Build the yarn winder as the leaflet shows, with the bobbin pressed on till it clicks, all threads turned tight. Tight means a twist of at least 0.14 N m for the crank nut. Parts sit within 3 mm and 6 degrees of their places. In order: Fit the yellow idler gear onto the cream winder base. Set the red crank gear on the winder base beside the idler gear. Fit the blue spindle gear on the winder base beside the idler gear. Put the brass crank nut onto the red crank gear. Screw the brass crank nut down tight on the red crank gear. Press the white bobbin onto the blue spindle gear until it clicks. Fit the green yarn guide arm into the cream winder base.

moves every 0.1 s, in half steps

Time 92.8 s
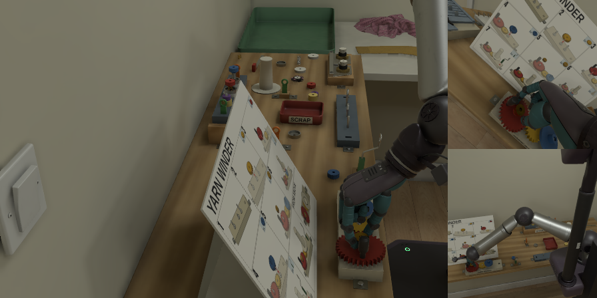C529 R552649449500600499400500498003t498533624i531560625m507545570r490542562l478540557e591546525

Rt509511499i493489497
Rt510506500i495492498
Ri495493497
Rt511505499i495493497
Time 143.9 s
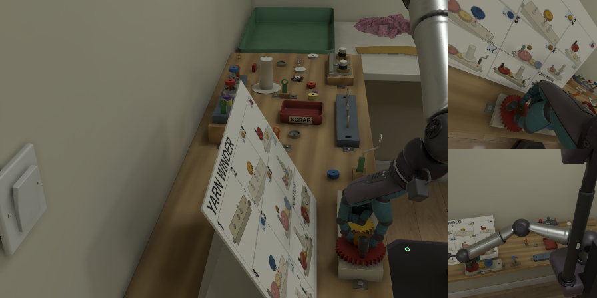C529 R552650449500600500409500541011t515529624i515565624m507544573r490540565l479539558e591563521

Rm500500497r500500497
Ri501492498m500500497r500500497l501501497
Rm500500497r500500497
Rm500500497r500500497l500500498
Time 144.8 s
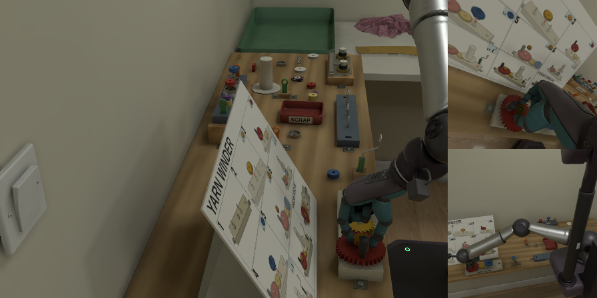C529 R552650449500600500409500541010t515529624i515565625m507544564r490541557l479541552e591563521

Rm500501498r500501499l500501499
hold
hold
Rr499501499
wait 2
Rt501505499i501495499m500500501r500499501l500500501
Rt500496500i500504500m500500502r501499502l500499502
Rt498495500i501505500m500500503r501499503
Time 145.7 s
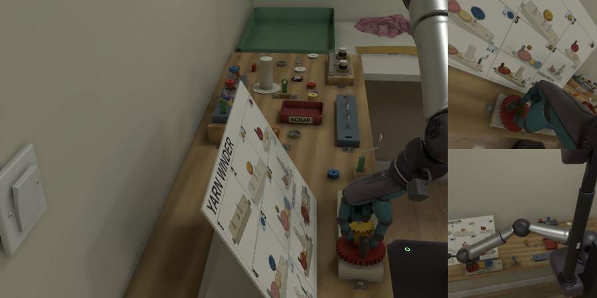C529 R552650449500600500409500541014t515527624i515566625m507545564r490541557l478541552e591563521

Rt493497500i507503500m500500503r500500503l501499502
Rt487502500i512498500l501500502
Rt485507500i514494500m500500502r500500502
Rt490508500i510492500
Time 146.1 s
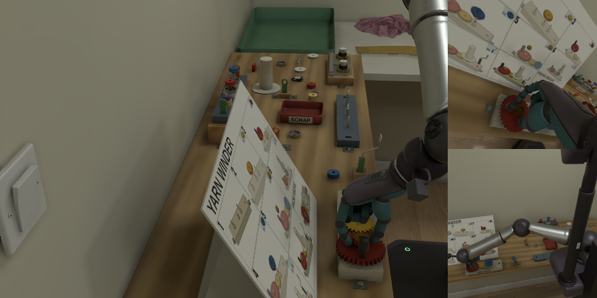C529 R552650449500600500409500541011t501528625i529565625m507545567r490541560l479541555e591563521

Rt498509500i503492499m500500502l500500501
Rt506511499i496489498r500500501
Rt509512499i493489497
Rt509507500i494492498
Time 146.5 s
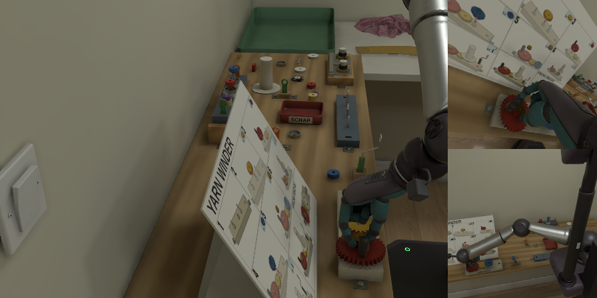C529 R552650449500600500409500541001t502535625i528559625m507545569r490541561l478541555e591563521

Rt509506499i495493497l500500501
Rt510506499i495493497m500500501
Rt511506498i494493497r500499501
Rt512506498
R502498504500502500500t514506498i494493497
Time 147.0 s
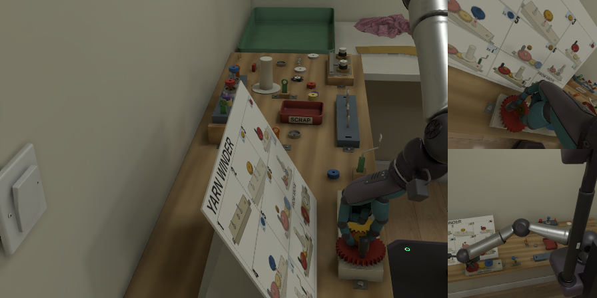C529 R552650449500600501409500541004t503534624i524561625m507545570r491540562l478541556e591563521

Ri494492497
Rt514508498
R504496498i496491497
Rt510495501i497503500
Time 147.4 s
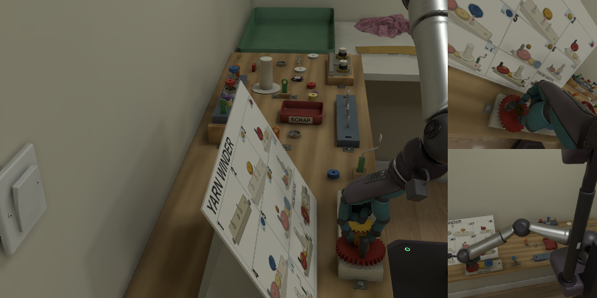C529 R552651450500600501409500542005t506533623i517562625m507545570r491540562l478541556e591563521

Rt509492501i498507500
Rt508492501i500507500
Rt498497500i504504500l501500500
Rt490501500i510499500
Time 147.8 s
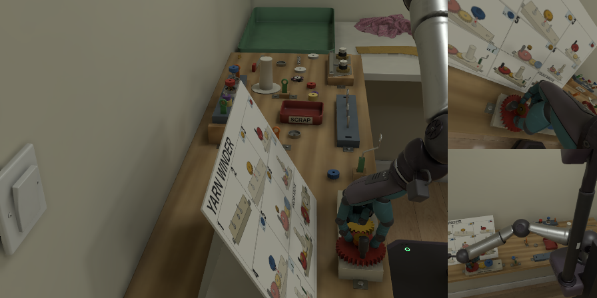C529 R552650449500600500409500542017t514525624i516569625m507545570r491540562l478541556e591564521

Rt485506500i514495500
Rt487508500i513492500
Rt495509500i506492500
Rt503510499i498490498
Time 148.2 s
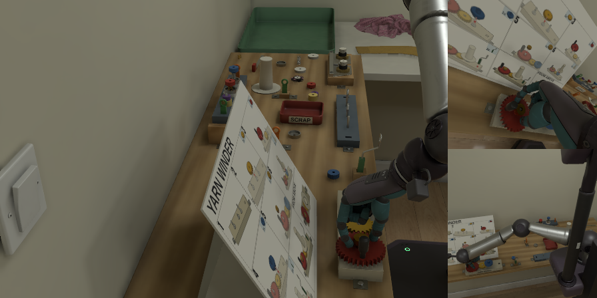C529 R552650449500600500409500542007t499531625i532562625m507545570r491540562l479541556e591563521

Rt509512499i493488497
Rt510507500i494491498
Rt509506500i495493498
Rt510506499i495493497
Rt510506499i494494497
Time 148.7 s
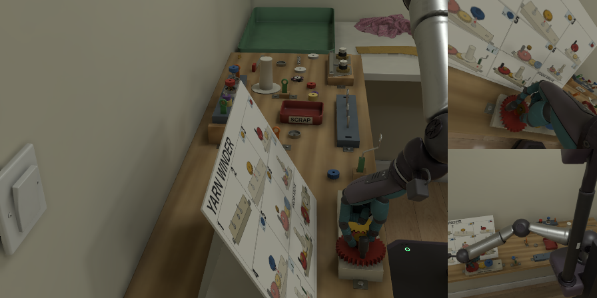C529 R552650449500600500409500542002t502535624i527559625m507545570r491540562l479541556e591563521

Rt512506498i494494497
Rt513506498i493493497
Rt514507498i494492497
Rt514507498i495492497
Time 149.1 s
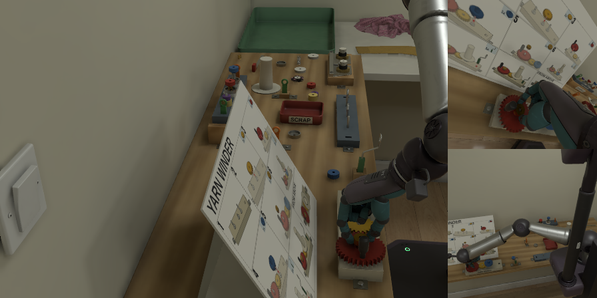C529 R552650450500600501409500542005t504533623i520562625m507545570r491540562l479541556e591563521

Ri496491497
Rt510508498
Rt509502499i499497498
Rt509494501i500504500
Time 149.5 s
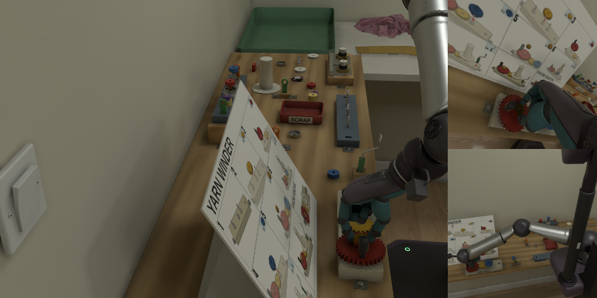C529 R552651450500600501409500542006t506532623i515562625m507545570r491540562l479541556e591563521

R502494497497500501500t509492501i500507500
hold
hold
hold
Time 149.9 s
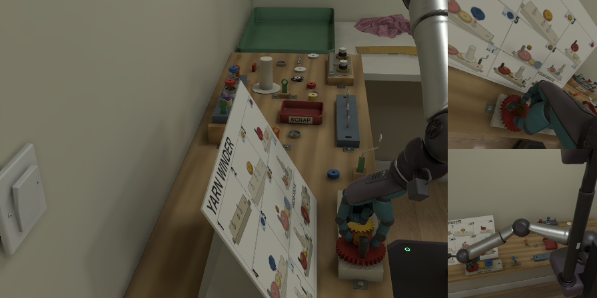C529 R552650449500600500409500542017t515525624i515569625m507545570r491540562l479541556e591563521

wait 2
Rm500500502r500500502l500499501
Ri500500501m499500502l500498503
Rt500497501i500502501m499500502
Rt500497500m500500502r500500502l500500502
R502500501t500498500l500500501
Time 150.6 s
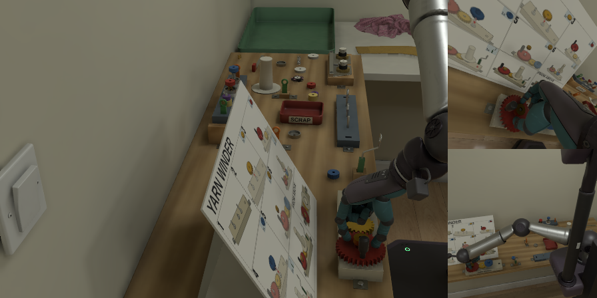C529 R552650449500600500409500542021t515522624i515571626m506545572r491540565l479539559e591563521

hold
Rm500499501
R502500504
R502500504
Rm500500501
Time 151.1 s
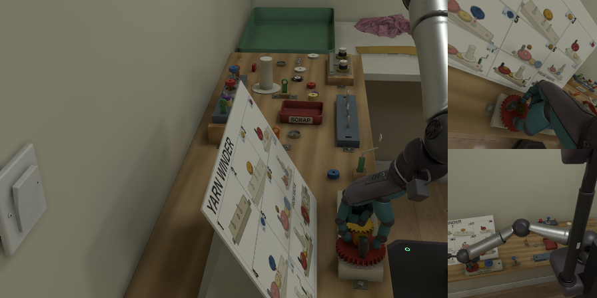C529 R552651449500600500409500542020t515522624i515571626m507544574r491540566l479539560e591563521

R502500501
hold
hold
R502500504
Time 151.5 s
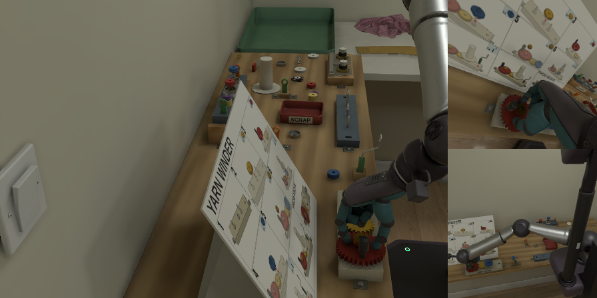C529 R552651449500600500409500542020t515522624i515571626m507544574r491540566l479539560e591564521

hold
R502500504
hold
R502502501
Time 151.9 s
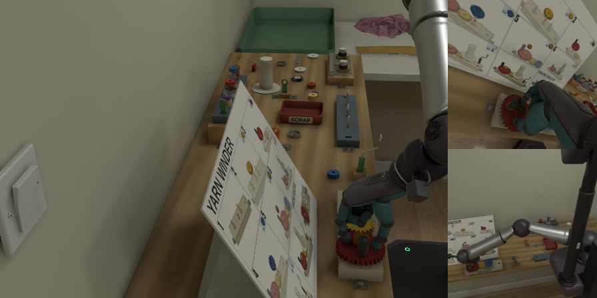C529 R552651449500600500409500542020t515522624i515571626m507544574r491540566l479539560e591564521

hold
Ri499500499
R502498504
hold
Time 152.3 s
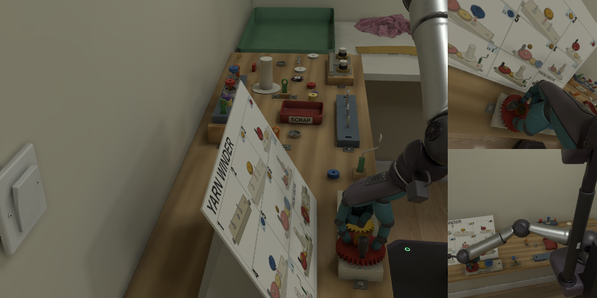C529 R552651449500600500409500542020t515522624i515571625m507544574r491540566l479539560e591564521

hold
Ri500500501
hold
R502498501
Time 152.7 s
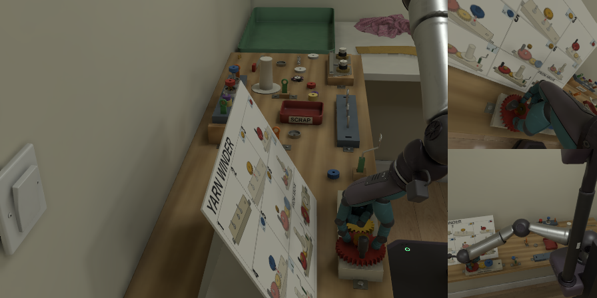C529 R552651449500600500409500542020t515522624i515571626m507544574r491540566l479539560e591563521

Rt500504500i500495500
R502500501i500494500
R503502502t500504500i500494500
Rt500504500i501494500
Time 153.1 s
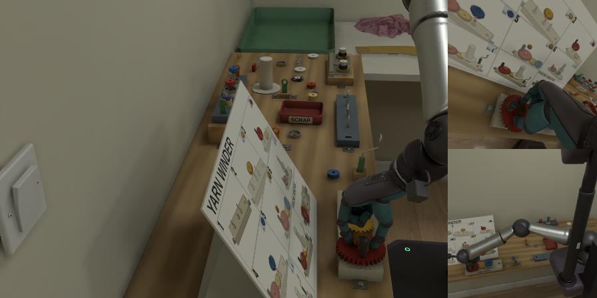C529 R552651449500600500409500542014t515526624i515567626m507544574r491540566l479539560e591564521

Ri501493499
Rt500504500i501493499
Rt500501500i500496499
R503502502t500506499i501492498m500499498r499500499l500500499
Rt501511497i502487496m500500497r500500497l501500497
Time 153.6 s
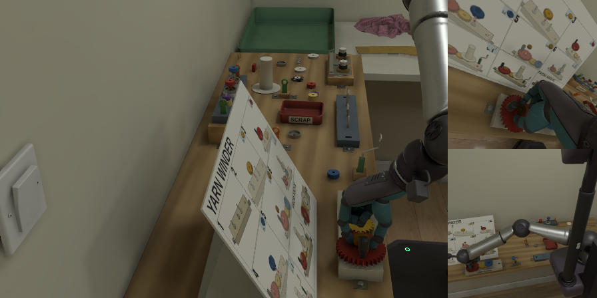C529 R552651449499600500409500542012t515527625i515564626m507544574r490540566l479539560e591564521

Rt501512497i502485496
Rt501513497m500500497r500500497
Rm500500497r500500497l501501497
R503502502m500500497
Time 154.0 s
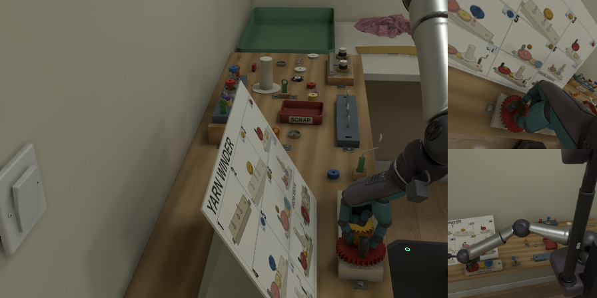C529 R552651449499600500409500542010t515528624i515563626m507544570r490540562l479539556e591564521

Rm500500497r500500497
Rm500500497r500500497l500500498
hold
Rm500500497r499501498l500500498
hold
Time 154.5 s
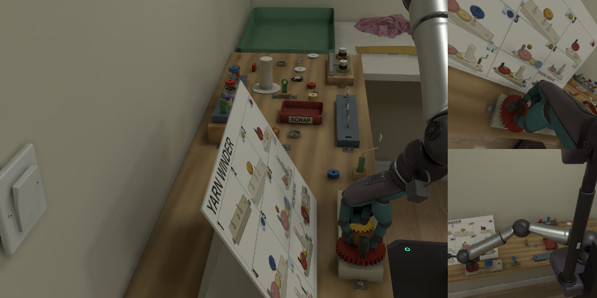C529 R552651449499600500409500542010t515528624i515563626m507544566r490540558l479540553e591564521

Rm500500497l500501499
Rm500501498r500501499l500501499
hold
R502498501500500500500t500506498i501493498
Rt501500500i500499500m500499501r500499501l500499501
Rt500498500i500502500
Rt500496500i500504500
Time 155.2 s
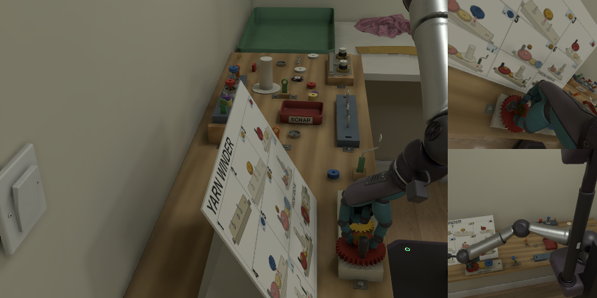C529 R552651449499600500409499542012t515527624i515565626m507544564r490540558l478540552e591564521

Rt500497500
R502498504
hold
hold
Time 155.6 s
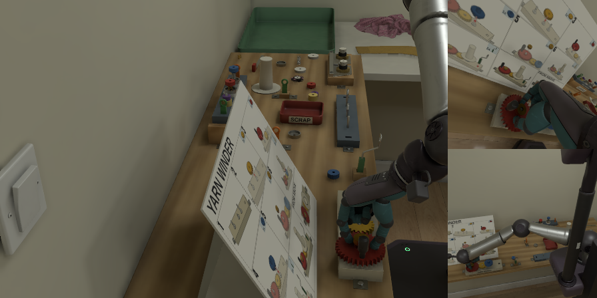C529 R552651449499600500409500542016t515524624i515567626m507544564r490540558l478540553e591564521

Rt500501500
hold
Ri499501500
hold
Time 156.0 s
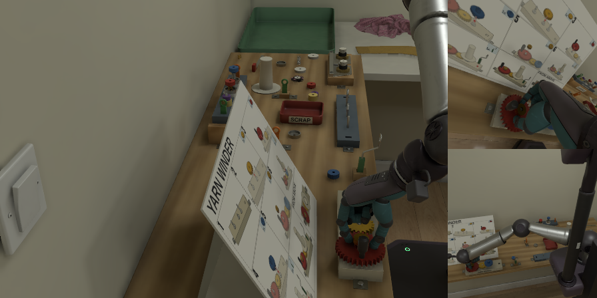C529 R552651449499600500409500542016t515525624i515568626m507544564r490540558l478540553e591564521

hold
R501498503500490500500
R501498503500474500500
R501498503500458500500i500499500
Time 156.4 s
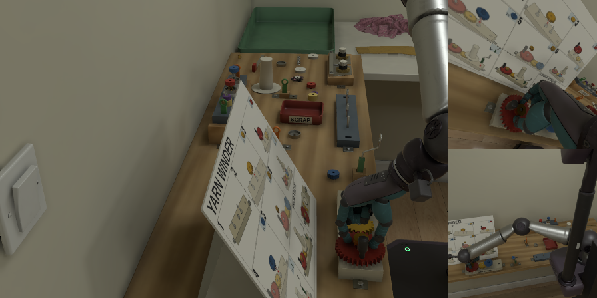C529 R551651449500600500406500534016t515525624i514568626m507544564r490540558l478540553e590562522

R503498502500450500500i500501500m500500501
R502498501500444500500m500500502r500500501l501500501
R502498501500438500500r500500502l501500502
R501498503498430499500m500501503
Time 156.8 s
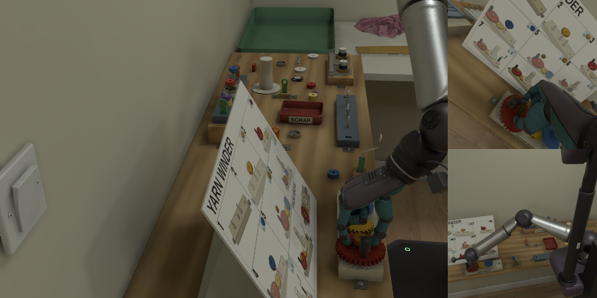C529 R551651449499600500400499501016t515525624i514569626m507544566r490540559l479540554e585554527

R502498504498424499500i501499500m500500502r500500502l500499503
R503498502498422499500m500500502r500500502l500500502
R503498502500422500500m499500502l500500502
R503498502500428500500t500501500r500500502l500500502
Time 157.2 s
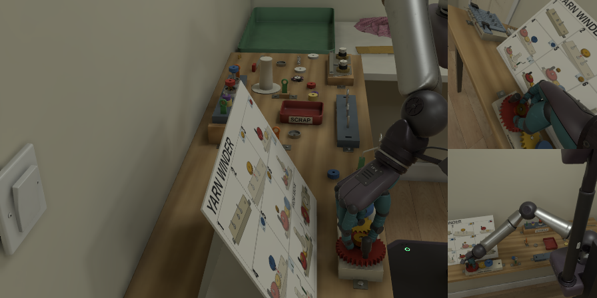C529 R551651449500600500410500457016t515525624i515569626m507544568r490540562l478539556e578548535

R503498502499450502500m500500502r500500502
Rm500500502
Rm500500502r500500502
Ri499499500m500500502
